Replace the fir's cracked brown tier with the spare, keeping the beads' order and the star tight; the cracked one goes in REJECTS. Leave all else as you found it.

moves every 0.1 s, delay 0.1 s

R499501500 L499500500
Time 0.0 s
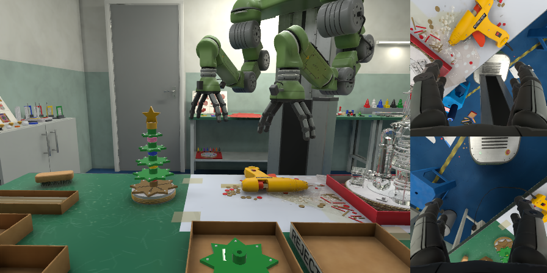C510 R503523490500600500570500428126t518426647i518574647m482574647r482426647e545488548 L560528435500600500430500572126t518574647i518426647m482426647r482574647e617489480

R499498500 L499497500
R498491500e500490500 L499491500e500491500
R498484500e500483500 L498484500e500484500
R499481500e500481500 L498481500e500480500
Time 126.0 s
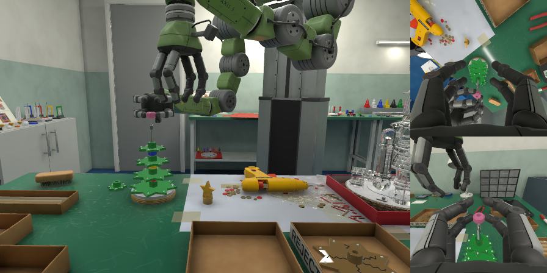C510 R467508406504501400400500496015t518484647i518515646m482517647r482483647e519509523 L487501388499600500437500422045t519531647i518469646m482469647r482531646e550456430

Rr500519492
Rm500481492
R501501500
R501505500
R501508500r500519492
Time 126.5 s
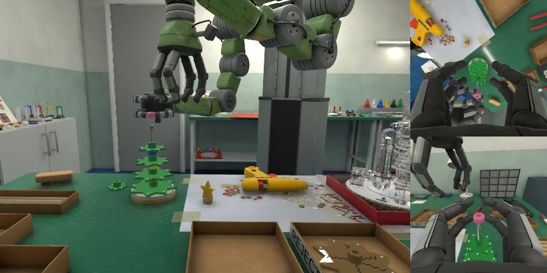C510 R467508406504501400400500496015t518484647i518515646m482517647r482483647e519509523 L487501388499600500437500422045t519531647i518469646m482469647r482531646e550456430

R501508500
R501507500m500480492
R501506500r500520492
R501505501
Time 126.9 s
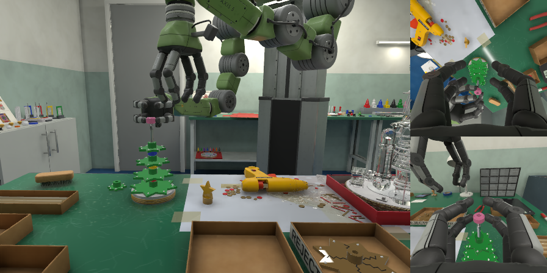C510 R467512406504501400400500496015t518484647i518515646m482517647r482483647e519509523 L487501388499600500437500422045t519531647i518469646m482469647r482531646e550456430

Rm500480491
hold
hold
R501503500m500479491
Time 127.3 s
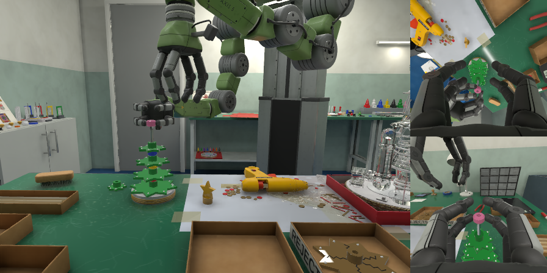C510 R467513406504501400400500496015t518484647i518515646m482517647r482483647e519509523 L487501388499600500437500422045t519531647i518469646m482469647r482531646e550456430

R501508500r500521491
R501513500
R501514501
R501514501
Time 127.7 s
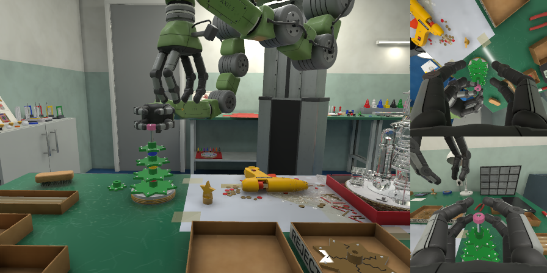C510 R467516405504501400400500496015t518484647i518515646m482517647r482483647e519510523 L487501388499600500437500422045t519531647i518469646m482469647r482531646e550456430

R501513501
R501511501r500522491
R501508500t500497500i500504500m500482491r500519491
Rt500492500i500509500m500488493r500512493
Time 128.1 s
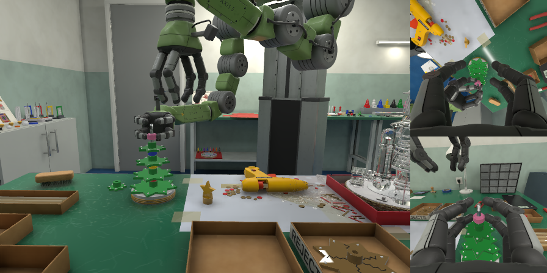C510 R467522406504501400400500496015t518484647i518515646m482517647r482483647e519510523 L487501388499600500437500422045t519531647i518469646m482469647r482531646e550456430

Rt500490500i500510500m500491493r500509493
R501500501t500493500m500493494r500507494
Rm500494496r500506496
Rm500496497r500505497
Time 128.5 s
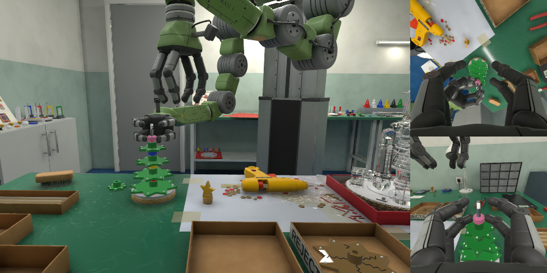C510 R467523405504501400400500496034t518475647i518524646m482517644r482482644e518510522 L487501388499600500437500422045t519531647i518469646m482469647r482531646e550456430

Rm500497499r500504498
Rm500499500r500502499
Rm500500501r500501500
Rm500501501r500499501
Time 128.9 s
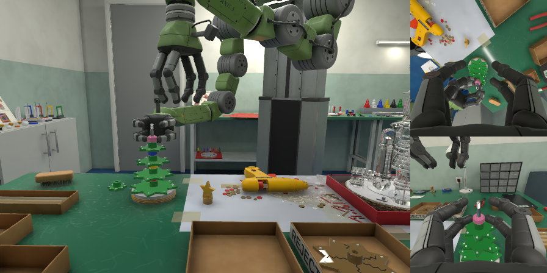C510 R467523405504501400400500496036t518474647i518526646m482518644r482482644e518510522 L487501388499600500437500422045t519531647i518469646m482469647r482531646e550456430

Rm500502501r500498501
Rm500503501r500497501
R500499502m500505502r500495502
R500498507m500505502r500494502
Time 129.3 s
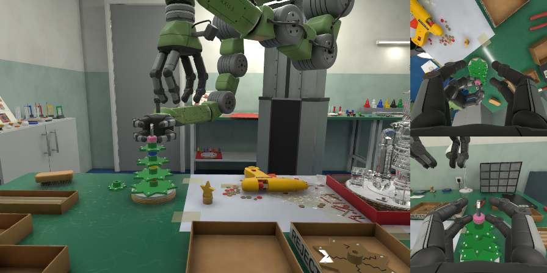C510 R467523406504501400400500496036t518474647i518526646m482520645r482480645e519510522 L487501388499600500437500422045t519531647i518469646m482469647r482531646e550456430

R500498514m500504501
R500497525
R499497535
R495498538501500500500
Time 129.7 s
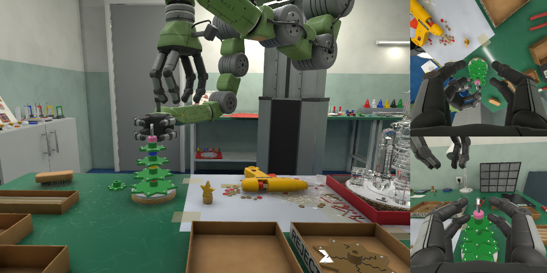C510 R467523411504501400400500496036t518474647i518526646m482525647r482475646e521510525 L487501388499600500437500422045t519531647i518469646m482469647r482531646e550456430

R490502535504500500500
R479508524510500500500
R467514514515501501500
R458518507519502501500
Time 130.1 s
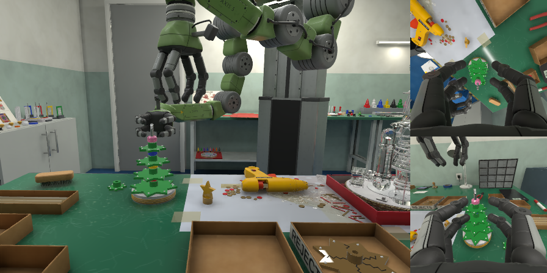C510 R463524425504507400400500496036t518474647i518526646m482526646r482474646e524510529 L487501388499600500437500422045t519531647i518469646m482469647r482531646e550456430

R457521504521502500500
R460523502521502500500
R467526502520502501500
R478529502519501501500t500504499i500495499m500495499r500505499
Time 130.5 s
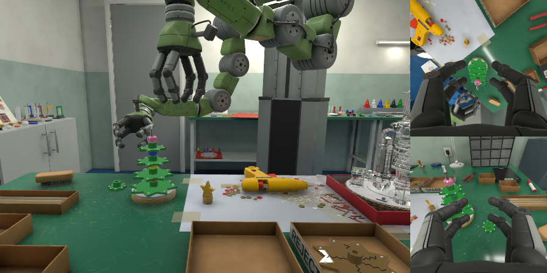C510 R445534427502534406400501498036t518474647i518526646m482526646r482474646e512508523 L487501388499600500437500422045t519531647i518469646m482469647r482531646e550456430

R490530501516501501500t500502500i500499500m500499500r500501500
R497526500512501500500t500503499i500495499m500495499r500505499
R500518500508500500500t500499501i500501501m500501501r500499501
R501508500504500500500t500499500
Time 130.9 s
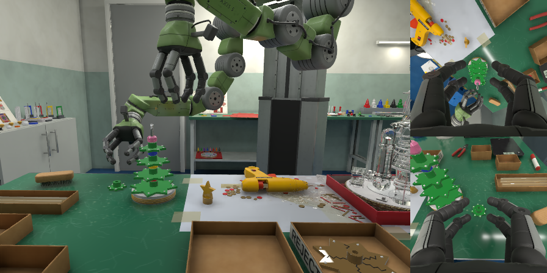C510 R439546428501554416400500500031t518476646i518523646m482523646r482477646e505506519 L487501388499600500437500422045t519531647i518469646m482469647r482531646e550456430

hold
Ri500501500m500501500r500499500
hold
hold
hold
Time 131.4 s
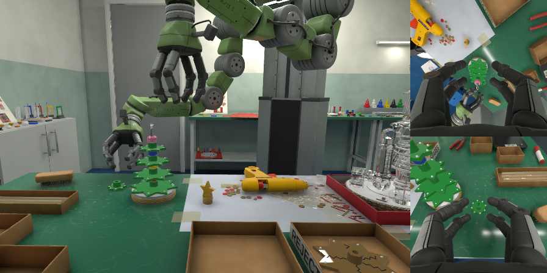C510 R439549427501557418400500500033t518475646i518524647m482524647r482476647e505506518 L487501388499600500437500422045t519531647i518469646m482469647r482531646e550456430

R501502496
R501505492501500501500
R502510485
R502513481
R501512481
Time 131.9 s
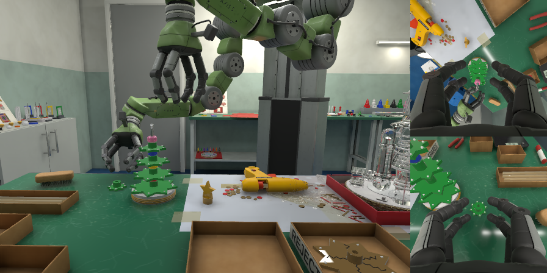C510 R439551424500558418400500499033t518475646i518524647m482524647r482476647e504505516 L487501388499600500437500422045t519531647i518469646m482469647r482531646e550456430

R501511484
R501508488
R502506491
R501502495
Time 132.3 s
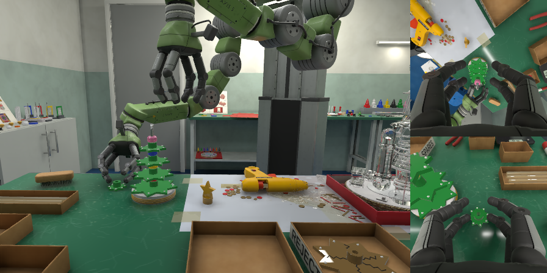C510 R439556417500557418400500499033t518475646i518524647m482524647r482476647e501504512 L487501388499600500437500422045t519531647i518469646m482469647r482531646e550456430

hold
hold
Rt500502500i500497500m500497500r500503500
Rt500508500i500495500m500495500r500505500
Rt500509500i500495500m500495500r500505500
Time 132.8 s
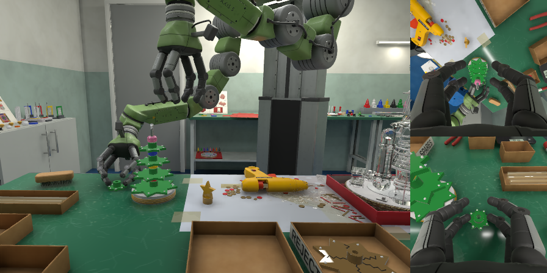C510 R439557416500557418400500500031t518477646i518523647m482523647r482477647e500504511 L487501388499600500437500422045t519531647i518469646m482469647r482531647e550456430

Rt500504500i500495500m500495500r500505500
Rt500503500i500495500m500495500r500505500
Ri500496499m500496499r500504499
Rt500503499i500496498m500495498r500505498
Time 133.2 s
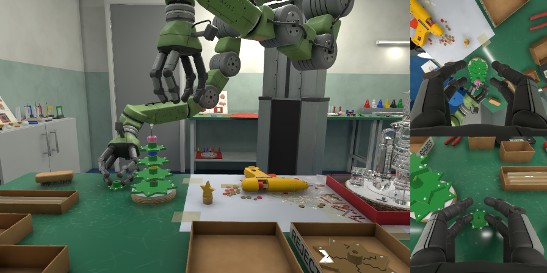C510 R439557416500557418400500500017t518484646i518517647m482518647r482482647e500504511 L487501388499600500437500422045t519531647i518469646m482469647r482531647e550456430

Rt500504499i500496498m500494498r500506498
hold
Ri500498500
hold
hold
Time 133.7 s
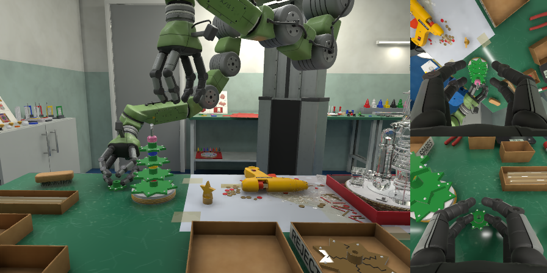C510 R439557416500557418400500500009t518488645i518513645m482517646r482483646e500504511 L487501388499600500437500422045t519531647i518469646m482469647r482531646e550456430

R501493501
R501485501
R501473500
R501464500
R501457500
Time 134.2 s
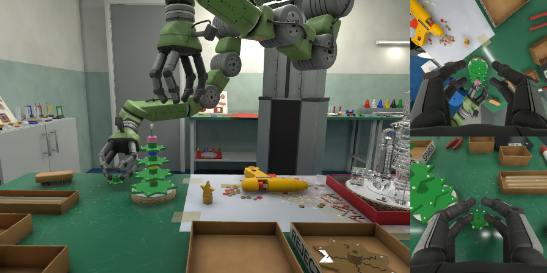C510 R439552416500558418400500500008t518488645i518512645m482517646r482483646e501504512 L487501388499600500437500422045t519531647i518469646m482469647r482531646e550456430

R503455500500501500500
R506453498500503500500
R510451496500504500500
R514450494500506500500e508497499
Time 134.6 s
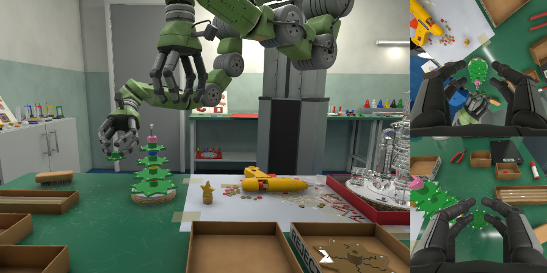C510 R440534416498558418400499502008t518488645i518512645m482517646r482483646e503502513 L487501388500600500437500422045t519531647i518469646m482469647r482531647e550456430

R518450493500508500500e510498498
R522453491500508499500e510498498
R524459490499507499500
R529473488500505500500
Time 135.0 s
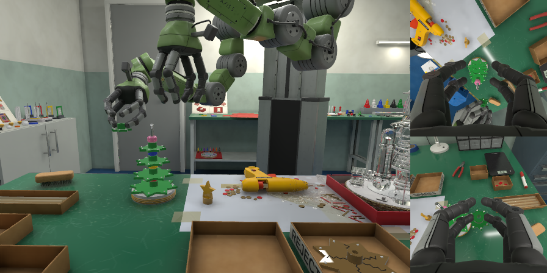C510 R446513413490558419401500512008t518488645i518512645m482517646r482483646e507501513 L487501388500600500437500422045t519531647i518469646m482469647r482531646e550456430

R534486486500503500500
R537496485
R535501486
R527501489
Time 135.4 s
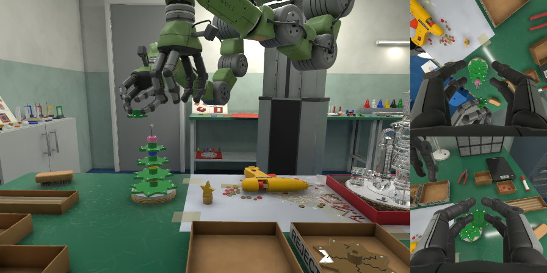C510 R459506407486558420402500518008t518488645i518512645m482517646r482483646e512501513 L487501388499600500437500422045t519531647i518469646m482469647r482531646e550456430

R519501493
R510500497
hold
hold
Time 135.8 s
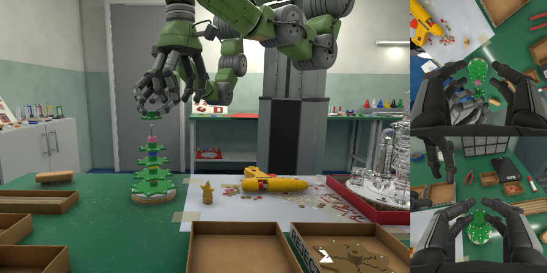C510 R467507403486558420402500517008t518488645i518512645m482517646r482483646e515501513 L487501388499600500437500422045t519531647i518469646m482469647r482531646e550456430

hold
R500502500
R499506500
R499508500
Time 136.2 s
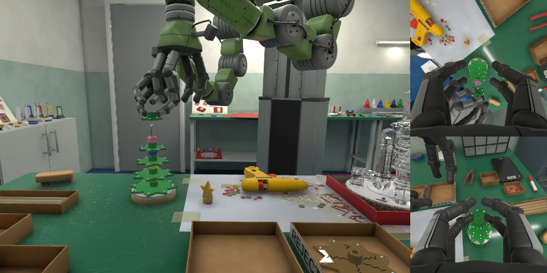C510 R467508403486558420401500517008t518488645i518512645m482517646r482483646e515501513 L487501388499600500437500422045t519531647i518469646m482469647r482531646e550456430

R500508501
R501507501
R501506501
R501504501
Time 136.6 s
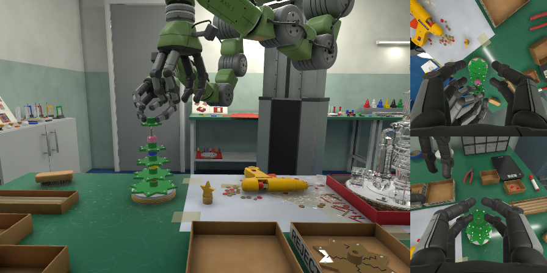C510 R467511403486558419401500517008t518488645i518512645m482517646r482483646e516502514 L487501388499600500437500422045t519531647i518469646m482469647r482531646e550456430

R501501501
hold
hold
hold
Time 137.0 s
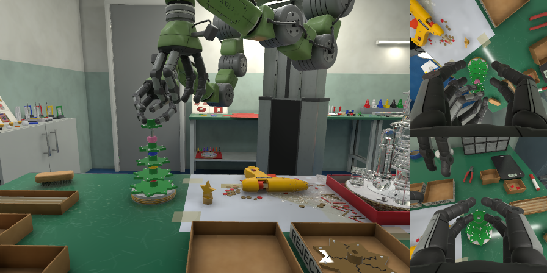C510 R467512403486558420401500517008t518488645i518512645m482517646r482483646e516502514 L487501388499600500437500422045t519531647i518469646m482469647r482531646e550456430

R501503501
R501507501
R501510500
R501510500
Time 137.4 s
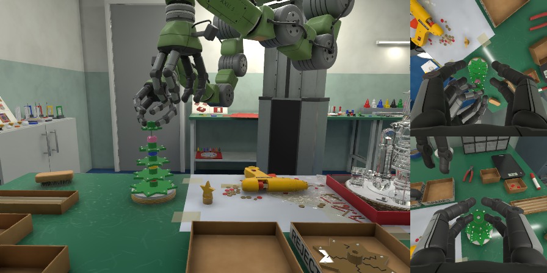C510 R467514403486558419401500517008t518488645i518512645m482517646r482483646e516503515 L487501388499600500437500422045t519531647i518469646m482469647r482531646e550456430

R501509501
R500507501m500495499
R500504501t500496500i500503500m500499499r500502499
Rt500490501i500509501m500504500r500496500
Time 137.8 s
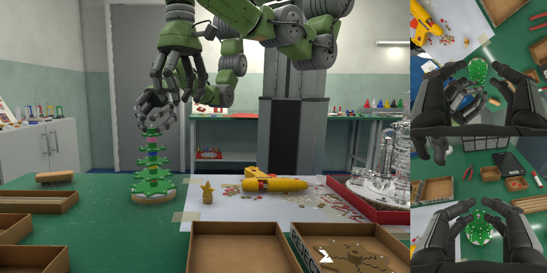C510 R467518403486558420401500517008t518488645i518512645m482517647r482483646e517503515 L487501388499600500437500422045t519531647i518469646m482469647r482531647e550456430

Rt500487501i500513501m500509500r500492500
Rt500490501i500511501m500509500r500492500
Rm500506500
hold
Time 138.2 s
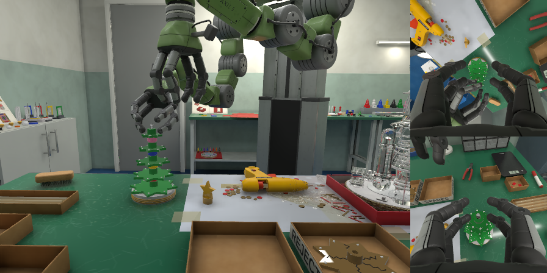C510 R467518403486558419401500517033t518475646i518524646m482525646r482476647e517504515 L487501388499600500437500422045t519531647i518469646m482469647r482531646e550456430

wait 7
R501499502
R502498506
R503497513
R504495525
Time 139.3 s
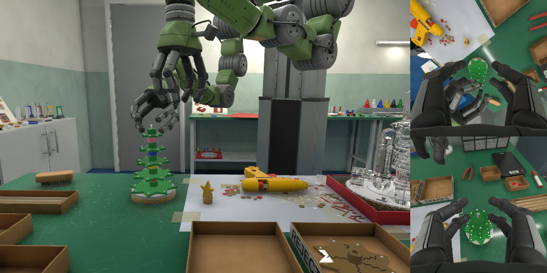C510 R467518404486558420401500517036t518474647i518526646m482526646r482474647e517504516 L487501388499600500437500422045t519531647i518469646m482469647r482531646e550456430

R505494534 L501500502t500497500i500502500m500503500r500497500
R505495539498500500500 L504504503t500495500i500505500m500505500r500495500
R504500539496499500500t500497500i500503500m500503500r500497500 L507511503t500495500
R502512535491496501500 L513522505t500495500i500505500m500505500r500495500
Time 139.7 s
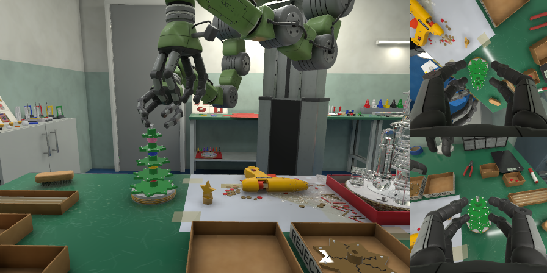C510 R469516416486557419402500517036t518474647i518526646m482526646r482474647e522505525 L487502388499600500437500422041t519528647i518471646m482472647r482529647e551456430

R499525529485493501500 L518532506t500499500i500501500m500502500r500499500
R496534523480492501500 L521540508t500496499i500505499m500506499r500495499
R494537519478492501500 L521543508t500499500i500502500m500502500r500498500
R494539517478492501500 L519544508500500499500t500497499i500503499m500503499r500496499
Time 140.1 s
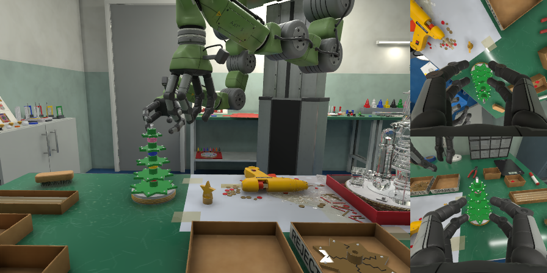C510 R469524428493541409400502509041t518471647i518529646m482529646r482471647e532508535 L494514391499600500437500422033t519524646i518475646m482476646r482525646e557466433

R494539515478492502500 L516544507t500497499i500504499m500504499r500496499
R495538511480494502500 L513542507t500500501i500500501m500499501r500500501
R496535506483496501500 L510539506i500499501m500498501
R499527502488498500500 L507529504t500502501r500502501
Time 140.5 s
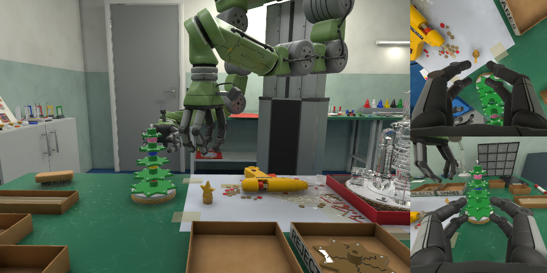C510 R466539434502512401400501498042t518471647i518529646m482529646r482471647e530512533 L500532393500600500437500422026t519521646i518479646m482480646r482521646e563477437

R500518500493499501500 L505519503
R501509499 L503508502
hold
hold
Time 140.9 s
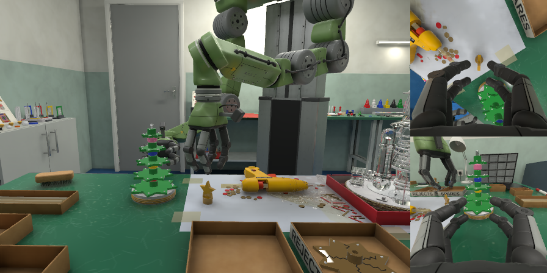C510 R466548434504500400400500496042t518471647i518529646m482529646r482471647e524513529 L502541395500600500437500422029t519523647i518477646m482477647r482523647e565481439

hold
R501501494t500502500i500498500m500498500r500502500 L500503500t500497500i500502500m500503500r500497500
R502503486500500499500t500504499i500495499m500495499r500505499 L500506500t500498499m500503499r500497499
R502504475t500501500i500498500m500498500r500502500 L501508500t500494498i500508498m500508498r500491498
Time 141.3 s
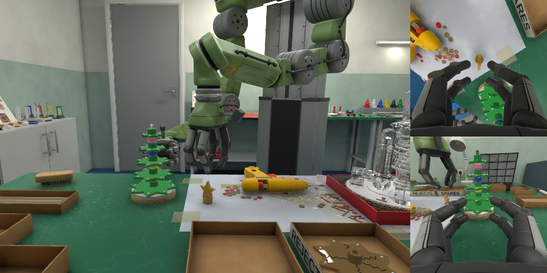C510 R466548433504500400400500496041t518472647i518529646m482529646r482471647e523513529 L502542395500600500437500422029t519522647i518478646m482478647r482522647e565482439

R503505467t500503499i500496499m500495499r500505499 L501510500t500497500i500503500m500503500r500497500
R503503463t500501501i500499501m500499501r500501501 L501512500t500497500i500504499m500504499r500496499
R503502463t500503499i500496499m500495499r500505499 L501514500499500501500t500501501i500499501m500499501r500501501
R503500464t500500501i500500501m500501501r500499501 L501514500t500498500i500503500m500503500r500497500
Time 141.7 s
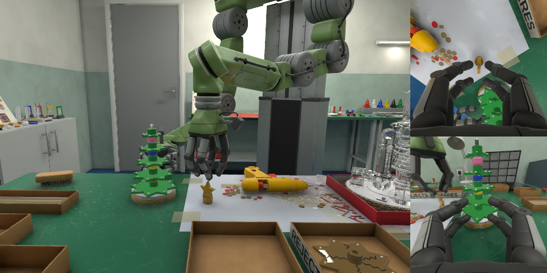C510 R466550421504500400400501496034t518475646i518525646m482524646r482476646e518512524 L502546395500600500437500422019t519518646i518483646m482483646r482517646e565483439

R503500467501501500500t500502500i500499500m500499500r500501500 L501514500t500494498i500508497m500508497r500491497
R502503476505501500500t500502500i500497500m500497500r500503500 L501512500t500500501i500499500m500499500r500501500
R502507486507500500500t500501500i500499500m500499500r500501500 L501511501t500502501i500497501r500504501
R502509495506500501500 L501508501m500495502
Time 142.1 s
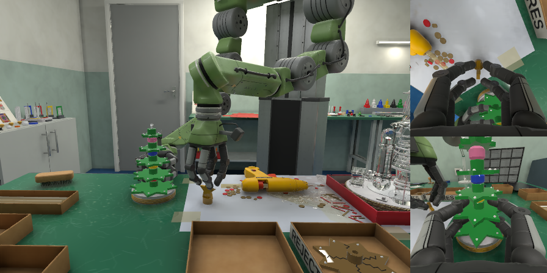C510 R467551407504502400400501496031t518477646i518523646m482523646r482477646e513511517 L502552394500600500437499422011t519514645i518487644m482487644r482512644e566486439

R502509501 L501506501t500497500i500500501m500500501r500499501
R502508503501500500500 L501504500t500495500i500504501m500503501r500496501
L500502500t500495500i500504500m500504500
Rr500499500 Lt500495500i500505500m500505500r500495500
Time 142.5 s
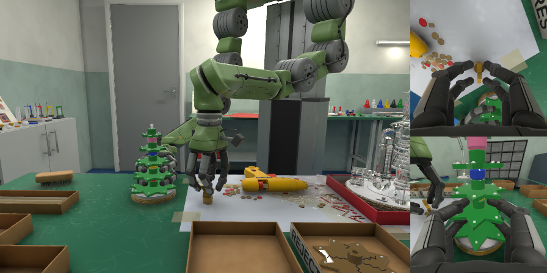C510 R467553406504506400400500496030t518477646i518523646m482522646r482478646e512511516 L502555395499600499437499422015t519514647i518484647m482484646r482515647e566487439

Rm500502500 Lt500495500i500506500m500505500r500494500
Rm500502501 Lt500495500m500505500r500494500
Lt500499500i500501500m500505500r500494500
Rm500503501 Lt500497498i500505497m500504498r500495497
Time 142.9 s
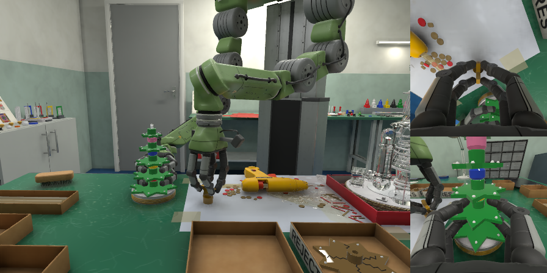C510 R467553406504506400400500496030t518477646i518523646m482522646r482477646e512511516 L502555394499600499437499422005t519510647i518488647m482488647r482510647e565487439

Rr500499501 Lt500492496i500512494m500510495r500489494
Lt500488494i500518492m500516492r500484491
Rm500504501 L500499500m500517492r500484492
L500493500
